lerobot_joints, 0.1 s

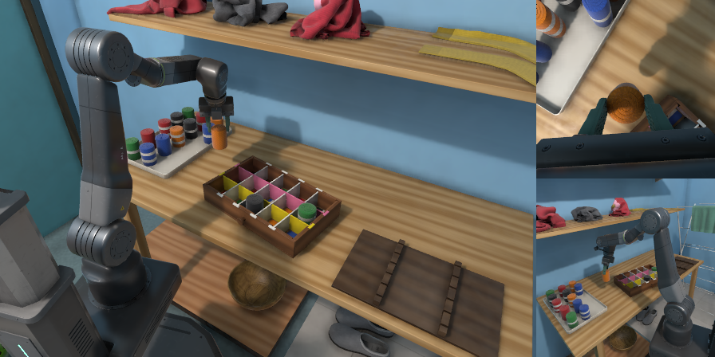R joints 9 26 77 8 63 -32, 582 -116 174, 25 9 -96, 35 -94 0, 51. Torso joints 322. Base. Camera -441 -540 768, 78 19 -60, 24 -97 1
{"j1.pos": 8.7, "j2.pos": 26.3, "j3.pos": 77.3, "j4.pos": 8.3, "j5.pos": 63.2, "j6.pos": -31.8, "grip.pos": 46, "t1.pos": 322.2, "forward.pos": 0.0, "left.pos": 0.0, "turn_left.pos": 0.0}

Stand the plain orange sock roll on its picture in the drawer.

{"j1.pos": 14.6, "j2.pos": 24.3, "j3.pos": 78.9, "j4.pos": 9.4, "j5.pos": 64.6, "j6.pos": -37.9, "grip.pos": 33, "t1.pos": 322.2, "forward.pos": 0.0, "left.pos": -0.1, "turn_left.pos": 0.0}
